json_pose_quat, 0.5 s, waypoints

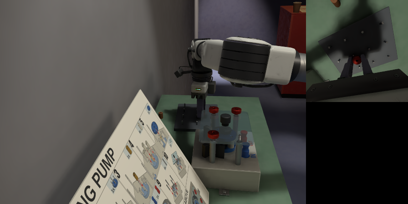R 678 -250 884, -1 0 -100, -15 -99 0, 24. Base. Camera 645 715 1348, 19 -90 -40, -98 -18 -5
{"arm": {"position": [0.678, -0.250, 0.884], "rotation": [0.000, -0.997, 0.073, 0.003], "gripper": 0.024}, "base": [0.000, 0.000, 0.000]}

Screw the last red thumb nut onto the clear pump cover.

{"arm": {"position": [0.642, -0.126, 1.019], "rotation": [-0.001, -0.999, 0.043, 0.002], "gripper": 0.000}}
